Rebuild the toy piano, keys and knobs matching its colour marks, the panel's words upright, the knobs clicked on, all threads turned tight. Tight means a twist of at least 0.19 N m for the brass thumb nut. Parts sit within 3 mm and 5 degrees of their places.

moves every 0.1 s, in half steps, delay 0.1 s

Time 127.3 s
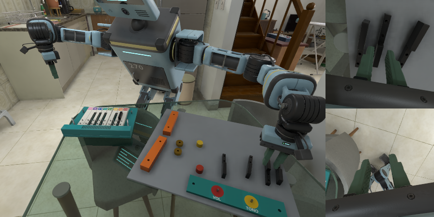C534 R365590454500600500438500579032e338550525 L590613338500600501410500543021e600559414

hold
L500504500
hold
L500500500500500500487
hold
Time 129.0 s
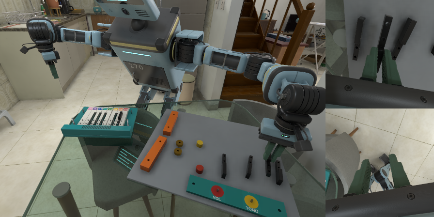C534 R365590454500600500438500579032e338550525 L582601341500600500409500541010e601557415

L406486541500492500500
L405496544500490500500
Re502500499 L402500542501490502500e496494495
L402500542503492501500e492494488
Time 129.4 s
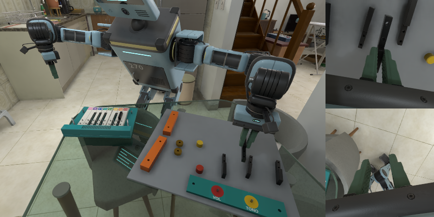C534 R365590454500600500438500579032e338550524 L564599349501600499407501536010e601556416

L402500542503492501500e486496482
L402500542500492500500e479496475
L402498542500492500500
L404500542500492500500
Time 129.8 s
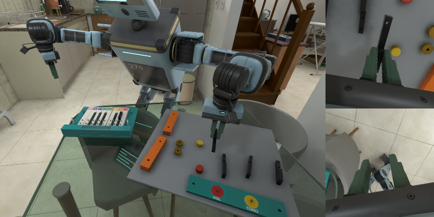C534 R365590454500600500438500579032e338551524 L543599359501600500405501530010e597555411

L404502542501490502500
L402502542501490502500
L402500542500492500500
L404498542500492500500
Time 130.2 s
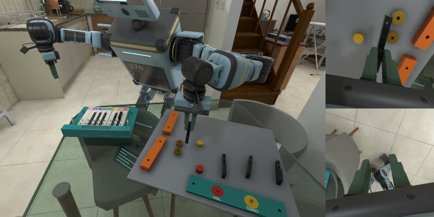C534 R365590454500600500438500579032e338551524 L521599369500600500403500523010e588555403

L404500542501490502500e438490457
L402500542501490502500
L404500542500492500500
L405500544500492500500
